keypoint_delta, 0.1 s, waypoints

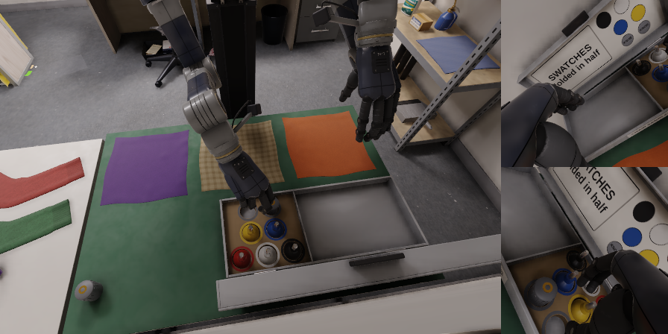R 7 532 250, 5 100 -7, 66 -9 -75, 45, tips 15 17 125, 24 76 126, 6 77 125, -10 40 66, -21 39 59. L 218 385 374, 0 100 0, -14 0 99, 96, tips 15 12 123, 21 -106 124, 4 -106 125, -13 -107 122, -28 -104 102. Base. Camera 638, -1 84 54, 100 1 0

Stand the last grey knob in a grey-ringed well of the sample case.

R494498498497499504503499497t500500500i500499500m500500500r500500499l500500500 L499500500501500500501500500 B500500500
